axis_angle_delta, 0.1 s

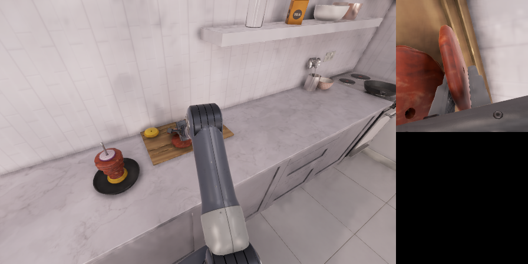R 776 -141 72, 84 1 -54, 54 0 84, 19. Base. Camera 18 114 701, 69 -36 -63, -46 -89 0

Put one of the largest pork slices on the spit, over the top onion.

position: 0.1 0.1 0.4; rotation: 0.11 -0.99 0.00 2.7; gripper: 1.9
base: 0.0 0.0 0.0
